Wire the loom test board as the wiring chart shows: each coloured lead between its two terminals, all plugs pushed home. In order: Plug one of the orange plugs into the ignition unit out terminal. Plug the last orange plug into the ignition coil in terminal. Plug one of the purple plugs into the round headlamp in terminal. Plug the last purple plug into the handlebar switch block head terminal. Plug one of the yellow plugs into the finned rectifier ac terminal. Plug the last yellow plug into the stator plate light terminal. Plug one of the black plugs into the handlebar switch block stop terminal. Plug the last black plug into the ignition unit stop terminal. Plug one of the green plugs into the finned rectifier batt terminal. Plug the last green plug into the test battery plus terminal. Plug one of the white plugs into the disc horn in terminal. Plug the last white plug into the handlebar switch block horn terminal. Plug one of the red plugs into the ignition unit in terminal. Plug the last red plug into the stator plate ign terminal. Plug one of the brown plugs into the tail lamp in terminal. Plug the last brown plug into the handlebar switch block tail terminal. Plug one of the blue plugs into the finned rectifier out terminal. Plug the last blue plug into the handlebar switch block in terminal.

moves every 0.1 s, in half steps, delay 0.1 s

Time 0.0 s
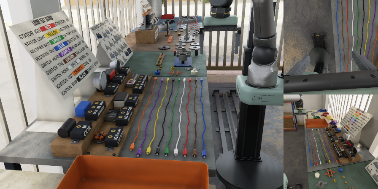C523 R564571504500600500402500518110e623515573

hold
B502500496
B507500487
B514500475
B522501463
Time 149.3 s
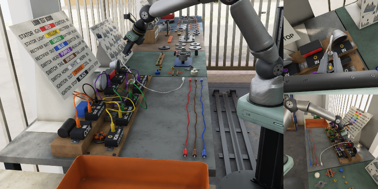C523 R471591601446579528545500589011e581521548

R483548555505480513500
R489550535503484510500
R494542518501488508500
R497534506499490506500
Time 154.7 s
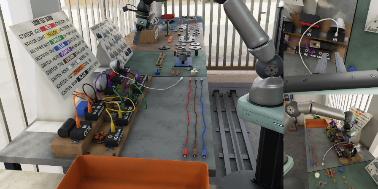C523 R487581607475597496485500599020e581522566

R547510486506476474500
R549512487506476474500
R549514487508476475500
R551518489510476475500
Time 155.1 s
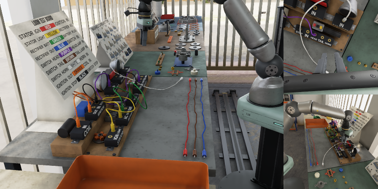C523 R498583604496600498467500594020e582522564

R553518487510476475500
R553520487512474475500
R553522487514474475500
R551524487514476477500
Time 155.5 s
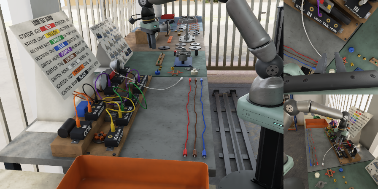C523 R510588601514599508449500586020e585519560

R551526489514476479500
R551530489516476479500
R549532489518476480500
R547534490518476480500
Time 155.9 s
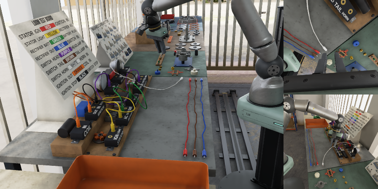C523 R521594599526594523434500575020e589516555

R545538492520476482500
R543542494520476482500
R541546496520476482500
R536552497522476484500
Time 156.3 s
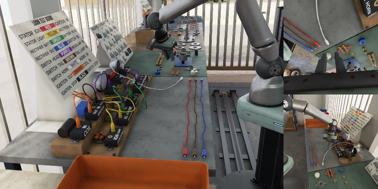C523 R531603597533584542421500561020e591515551

R532554499521476488500
R526556502519478490500
R520554506517484490500
R514550505515486491500e472516477
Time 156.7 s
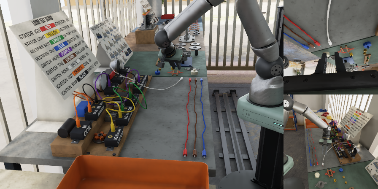C523 R538615597532573560412500547020e588517547

R508542505511488495500
R504532504506492497500
R502518504
hold
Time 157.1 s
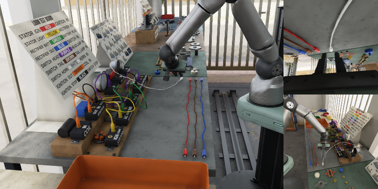C523 R539624598530567568408501540020e583520544

hold
hold
R508508517502500500500
R515516534
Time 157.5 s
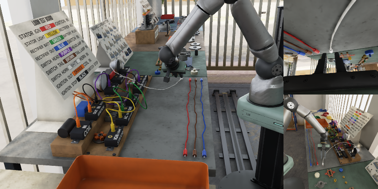C523 R540624600530567568408500540020e583520544

R517522538
R513524531
R510522523
R506516517
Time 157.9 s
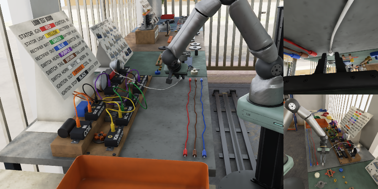C523 R543629607530567568408500540020e581521546

R503508508
hold
hold
R500500500500500500481
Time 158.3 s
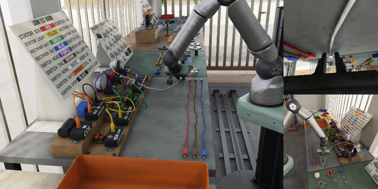C523 R544630608530567568408500540020e580522547

hold
hold
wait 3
R498480496491504505500
R495458491483508508500
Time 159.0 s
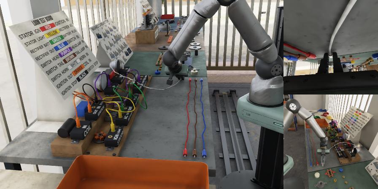C523 R544630608530567568409500541010e582520547

R493442489477512512500
R491436487473514514500
R489434489470516515500
R487436491470516515500
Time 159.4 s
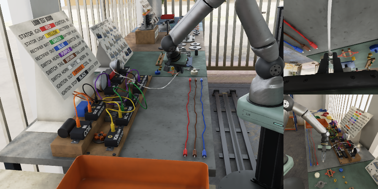C523 R542617605528581551413499549010e595514553

R485442493472518516500
R484446495474520518500
R480452496474520518500
R480456498476520520500
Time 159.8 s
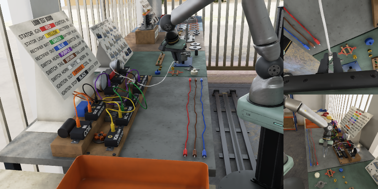C523 R538604604522593529421500561010e602511556

R478462500478522520500
R478466500478524520500
R474470502480524520500
R474474504482524522500
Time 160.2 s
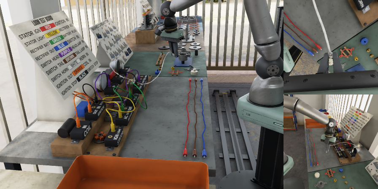C523 R533596604511599510432500574010e604511558

R472478503482524522500
R470478503484524523500
R466482503486526523500
R466484501486526523500
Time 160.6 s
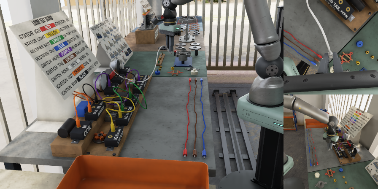C523 R527591604494600497447500585010e605510560

R462488500488526523500
R460492500490528525500
R456496498492528525500
R454496498492528523500
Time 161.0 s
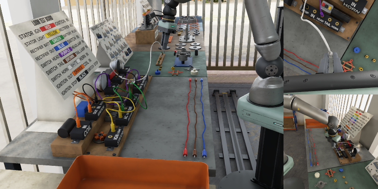C523 R518588604475596491467500594010e606510561

R450502495494528522500
R448508495496528522500
R446512493498530524500
R448518495498530524500
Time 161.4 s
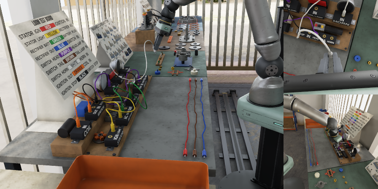C523 R507589604457590495488500599010e605510560

R452530494500530522500
R454540494502530520500
R460552494502528520500
R470564497502526518500
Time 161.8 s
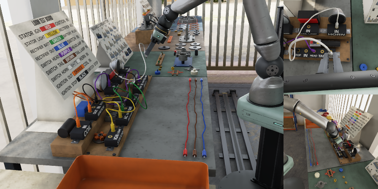C523 R496596602443582507511500599010e601512559

R482564498503522514500
R490560499503518510500
R496548500501512506500
R498536500502508504500
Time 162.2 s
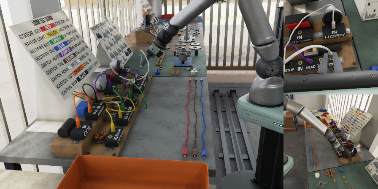C523 R492610602437576517527500596010e596514561

R500518500
R500506500
R500502498
hold
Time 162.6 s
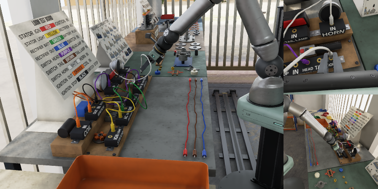C523 R492614602437575519529500596010e595514562

R500502500
R500508500
R498516498500500498500
R498516498
R500514498
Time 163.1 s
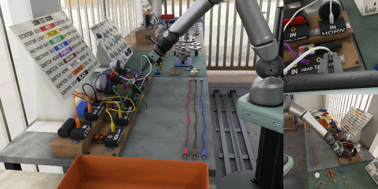C523 R492616602437575519529500596010e593515563

R502512500
R500512500
R500514500
R500518500498500500500
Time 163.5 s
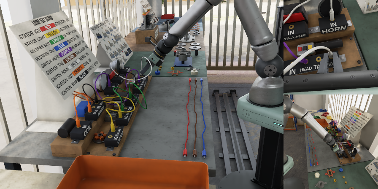C523 R492618602437575520529499596010e593516566

R500522500
R500526500
hold
hold
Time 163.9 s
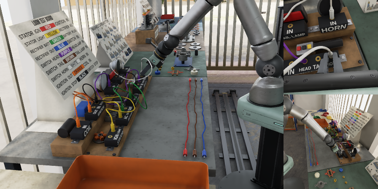C523 R492620602436574520529500596010e593516569

R500508500
R500500500
R500498500
hold
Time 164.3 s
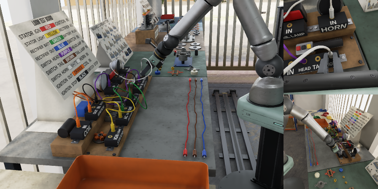C523 R492620602437575519529500596010e593516567

hold
R500498500500500500510
hold
hold
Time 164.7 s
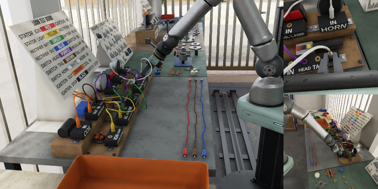C523 R492620602437575519529500596020e593516567

hold
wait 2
R508476497500498496500
R517448494499496492500
R523422488495490486500e533480447
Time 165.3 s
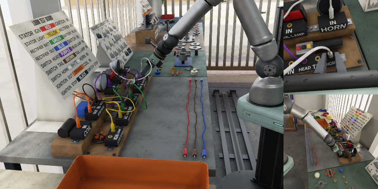C523 R493616601438577518528500596020e595514560

R529414495494484477500
R528420497496480474500
R522430496496476474500
R520442496496472474500
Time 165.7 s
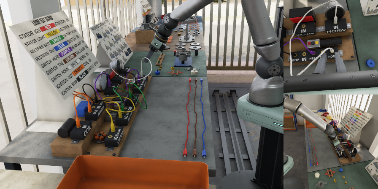C523 R499599599450586508515500599020e601511556

R522454496498472474500
R525468494500472474500
R527478494500472474500
R531486493502472474500
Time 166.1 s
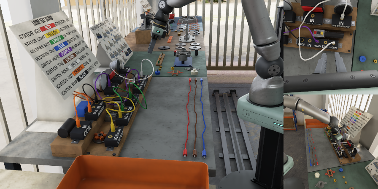C523 R504589598467595498494500600020e600512557

R533492491504472474500
R537496491504472474500
R539500492506472476500
R539504492508472477500
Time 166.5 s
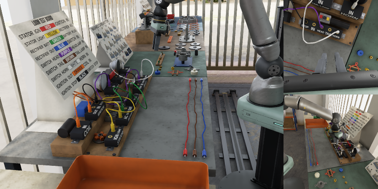C523 R512587597487599496473500596020e598512557

R541506490508472477500
R541510490510472477500
R543510490512472477500
R543512490512472477500
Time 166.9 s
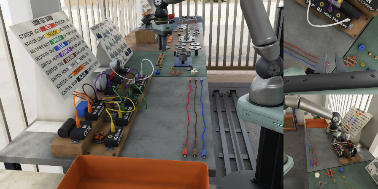C523 R521589594504600503452499588020e599512555

R543514490514472479500
R543516490516472479500
R543518488516472481500
R541520490516472481500
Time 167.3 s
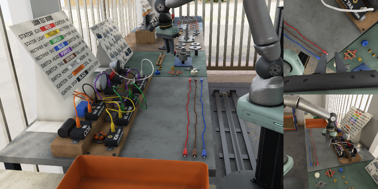C523 R531592592518597516434500575020e603511553

R543520492518472482500
R539524494520472484500
R539528494519472486500
R537532493519472486500
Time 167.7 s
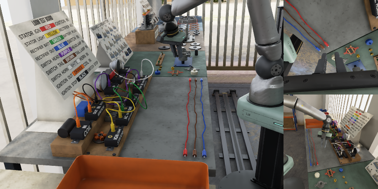C523 R540597590525591534419500559020e607509550

R535536495521472488500
R532542497523472488500
R530546499523472490500
R526552502521474492500
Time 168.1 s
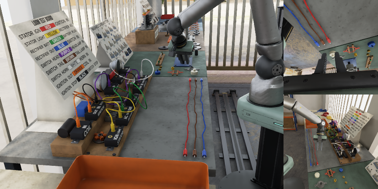C523 R547606590524581554408500540020e609509548

R522554504521476492500
R516552505519480494500
R509548507514484497500
R505542509510488497500
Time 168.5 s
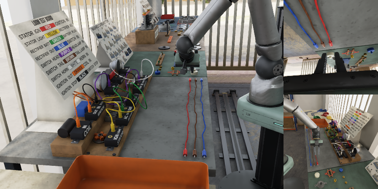C523 R551618591517571569403500524020e603511545

R501532506508490499500
R502518502
hold
hold
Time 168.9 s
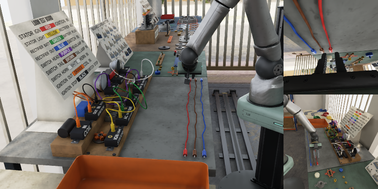C523 R552624592513567573402500518020e599512543

hold
R502508518
R505518537500498498500
R506524539
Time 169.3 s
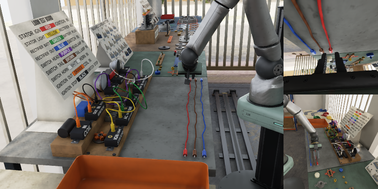C523 R553626596513567573402500518020e597513544

R505524533
R504520524
R503516516
R503510508
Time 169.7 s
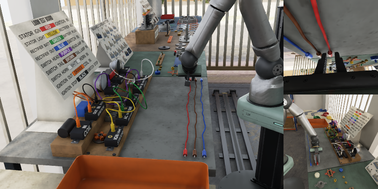C523 R554630601513567573401501517020e593515544

hold
R500500500
hold
R500500500500500500480
hold
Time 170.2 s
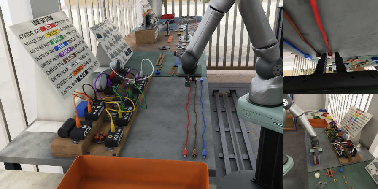C523 R554630602513567573401501517011e593515544

hold
hold
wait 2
R499478494492502503500
R495456487482506504500
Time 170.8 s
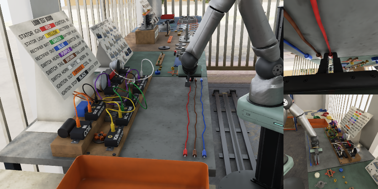C523 R553629601513569572402500518010e595514545

R494442483473510506500
R486434477469512505500
R482430472467514507500
R477432470467516509500
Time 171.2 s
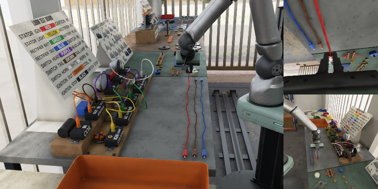C523 R551614596515583553404500526010e611508551

R469438465467516509500
R465442461469516509500
R458446458471518511500
R454450456471520513500
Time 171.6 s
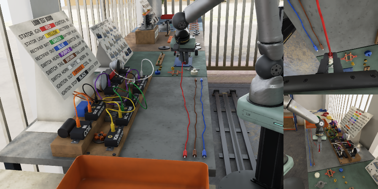C523 R543601587513595530408500539010e616507552

R448456451471520513500
R445460449473520514500
R439462446472522516500
R433466442474524518500
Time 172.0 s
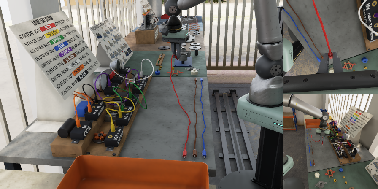C523 R531591576505600508415500553010e613508552

R430472435476524518500
R424474431476522518500
R420476426476522518500
R419482424480524518500
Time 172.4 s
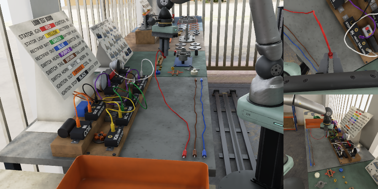C523 R514585561491599490426500567010e606509551

R417488422482522518500
R417490422484522519500
R419494422486522517500
R419498420486520517500
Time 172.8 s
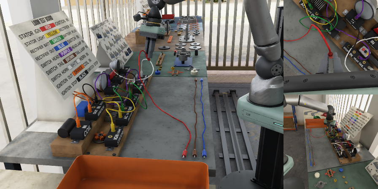C523 R496583544476595481439500579010e599512547

R419502422488518517500
R419504424491518515500
R419506422493520515500
R419510422493520515500
